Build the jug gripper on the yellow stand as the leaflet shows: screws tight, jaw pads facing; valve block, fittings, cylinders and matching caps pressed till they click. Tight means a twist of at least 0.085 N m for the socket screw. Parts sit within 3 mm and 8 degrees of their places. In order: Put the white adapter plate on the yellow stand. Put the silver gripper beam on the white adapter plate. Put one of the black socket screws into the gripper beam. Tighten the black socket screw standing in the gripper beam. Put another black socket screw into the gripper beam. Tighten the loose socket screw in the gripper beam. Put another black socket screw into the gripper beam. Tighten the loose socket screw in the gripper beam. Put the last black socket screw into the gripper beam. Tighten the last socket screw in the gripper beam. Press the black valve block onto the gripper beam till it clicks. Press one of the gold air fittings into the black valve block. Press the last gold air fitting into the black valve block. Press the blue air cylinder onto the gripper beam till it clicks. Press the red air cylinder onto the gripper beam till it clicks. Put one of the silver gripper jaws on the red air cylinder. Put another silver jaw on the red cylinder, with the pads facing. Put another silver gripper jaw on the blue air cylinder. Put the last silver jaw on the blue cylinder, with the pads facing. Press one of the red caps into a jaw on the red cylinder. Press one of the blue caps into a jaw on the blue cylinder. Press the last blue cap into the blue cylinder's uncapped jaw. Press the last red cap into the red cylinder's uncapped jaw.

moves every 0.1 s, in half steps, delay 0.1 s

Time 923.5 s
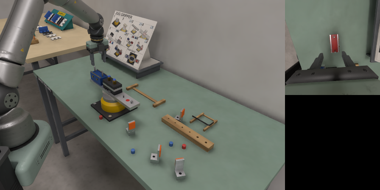C533 R442628531498600502577501564062e411525458

R497560519495500495500
R499530506
R500510502
hold
hold
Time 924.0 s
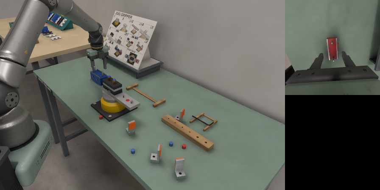C533 R441636534500600500577500564062e411530463

R502524500
R502548502
R502562502
R500562500
R500550498
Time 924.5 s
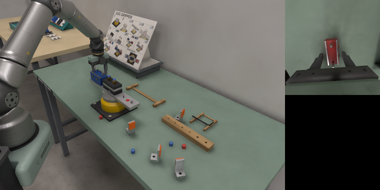C533 R441648534500600500577500564062e413536467

R500536500
R500518500
R500506500
hold
R500500500500500498460
R500500500500500498460
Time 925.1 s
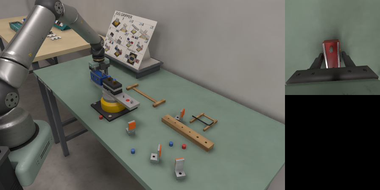C533 R442653534500600500577500564062e413539469

R498500500500500500460
R500500500500500500490
R500500500500500500490
R500500500500500500490
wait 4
R500466502
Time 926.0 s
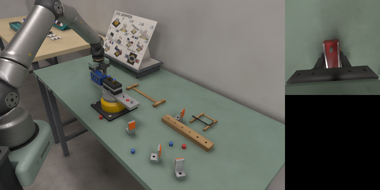C533 R441653534501600500577500564046e413539469

R500430500
R500398498500502500500
R501386496500506500500
R510384484500518500500
R518392469500532500500
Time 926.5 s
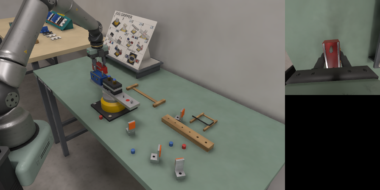C533 R442628532501600500581499559046e410526459

R524406454500546502500
R527420446500558502500
R532434441500564500500
R534444439500566500500
R535452435500570500500
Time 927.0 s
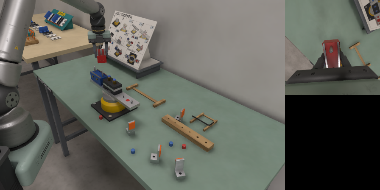C533 R450607518500600500600500508046e407514446

R535458433498570500500
R535466433498570500500
R535472431500572500500
R537476430500574500500
R537480430500574500500
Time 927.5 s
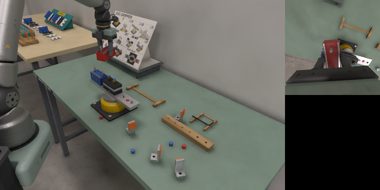C533 R460598499500600500582500442046e405507435

R537486430500574500500
R537490428500574500500
R539494430500574500500
R539500430500576500500
R537506428498574500500
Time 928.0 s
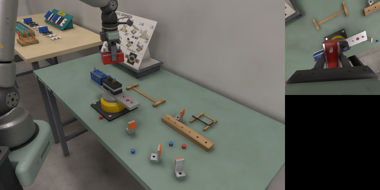C533 R471597479500600500523500403046e404504428

R537512430498574500500
R537520432500574500500e504500501
R535528431500572500500e507504507
R535538433500568500500
R534546437500566500500
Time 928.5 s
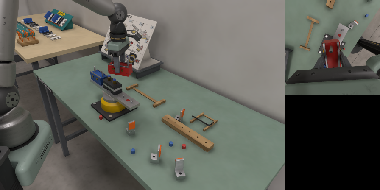C533 R480603462500600500461500408046e406504428

R531558443500562500500
R525566450500552498500
R518562469500532498500
R506548487500512500500
R501526496
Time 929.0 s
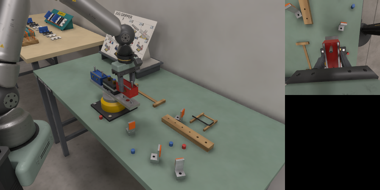C533 R487620450500600500424500435046e414510436

R500508500
hold
hold
hold
hold
R500506500
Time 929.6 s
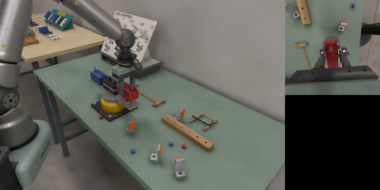C533 R487622450500600500425500434046e414510436

R500514500498500500500
R500516500
R500512500
R500512498
R500514500
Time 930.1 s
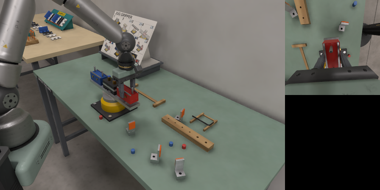C533 R487626450500600499425499434046e416512438

R500512500
R500510500
R500510500
R500514500
R500518500
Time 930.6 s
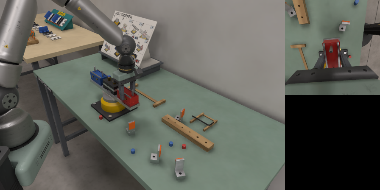C533 R487628450500600500425500434046e417513439

R500522500
R500522500
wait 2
R500508500
R500494500
R500492500
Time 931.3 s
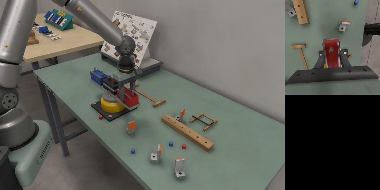C533 R487628450500600500425500434046e417513439

hold
hold
R500494500498500498510
hold
hold
hold
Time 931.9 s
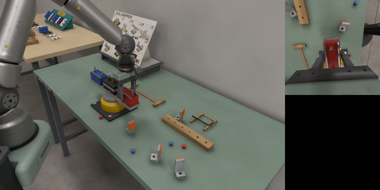C533 R487627450501600500425500434056e416512439

hold
hold
R500472498
R501442492
R504422471502506500500
R511424448502512502500
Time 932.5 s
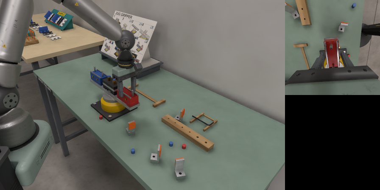C533 R487619448501600499424500435056e412508433

R514452427500516502500
R517490415498518500490
R517532415500518500500
R516564423500516500500
R511588446500510500500
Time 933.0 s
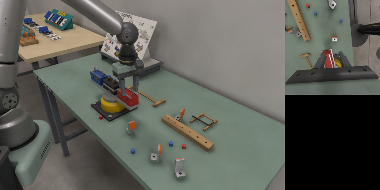C533 R491615427500600500415500448046e417507428

R504596471500506500500
R502580486
R501556496
R500530500
hold
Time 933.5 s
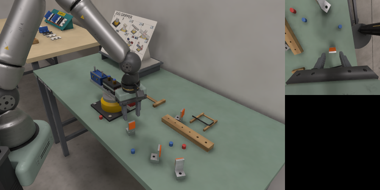C533 R492636421500600500413500451046e428514433

R498500500
hold
R500504500
R498524502
R498544502
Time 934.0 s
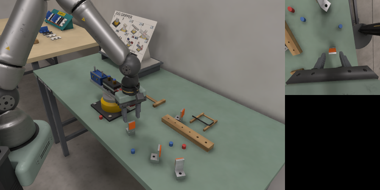C533 R492637422500600500413500451046e429515433

R500544500
R500534500
R500518500
R500506500
hold
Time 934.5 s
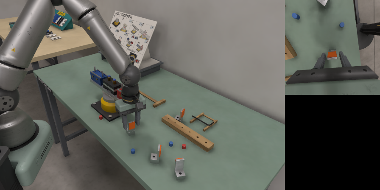C533 R492646422500600500413500451046e434519435

R500500500500500500460
R500500500500500500460
R500500500500500500471
hold
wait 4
R500472500
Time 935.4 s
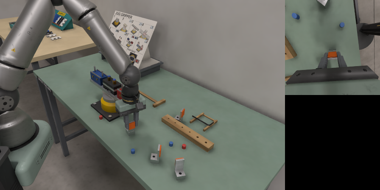C533 R492646422500600500413500451029e434519435

R500440500
R498412500
R500398502
R499390506
R496390515498498500500
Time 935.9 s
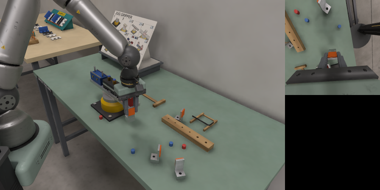C533 R492625422500600500413500451029e423511430

R494394527498494500500
R490402542500492502500
R484418561500488502500
R481438579500484500500
R476468592500484500500
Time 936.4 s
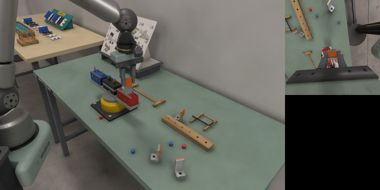C533 R488598436500600500418500443029e407502421

R477496594500484500500
R482514575500486500500
R486522548502490500500
R493516523
hold
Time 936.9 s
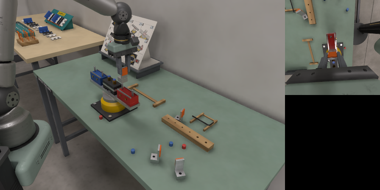C533 R483600453500600500424500435029e405504426

hold
hold
R502506500500498500500
R502514500
R500518500
R500516500
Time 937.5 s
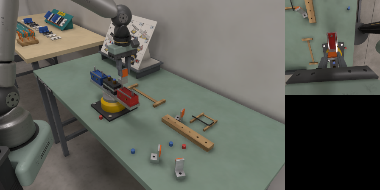C533 R484602453500600500425500434029e406504427

R500518500
R500522500
R500526500e505510520
R500526500
R500520500
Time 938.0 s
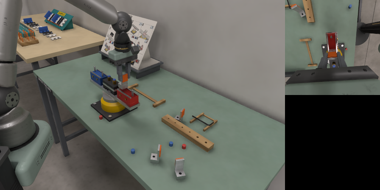C533 R484609453500600500425500434029e407506431

R500512498
R500506500
hold
hold
R500500500500500500510
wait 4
